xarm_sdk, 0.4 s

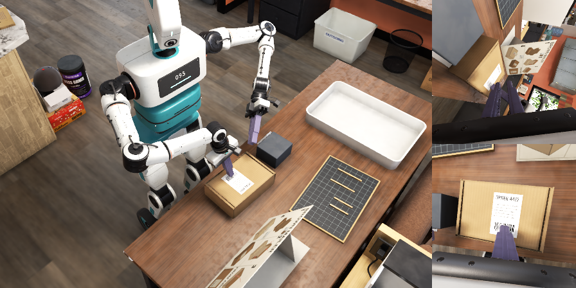R 449 -13 98, 14 17 -98, 1 -99 -17, 0. L 433 127 170, 55 -74 -38, 57 1 82, 16. Base. Camera 1129 -709 1408, -48 44 -76, 68 74 0
right.set_servo_cartesian([448.9, -13.5, 97.6, -170.0, -7.9, -0.6])
right.set_gripper_position(0)
left.set_servo_cartesian([432.8, 127.2, 170.2, 114.8, 25.6, 47.8])
left.set_gripper_position(108)
base.move(0.0, 0.0, 0.0)

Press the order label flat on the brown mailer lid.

right.set_servo_cartesian([449.2, -41.7, 172.4, -170.1, -8.0, -0.6])
right.set_gripper_position(396)
left.set_gripper_position(417)
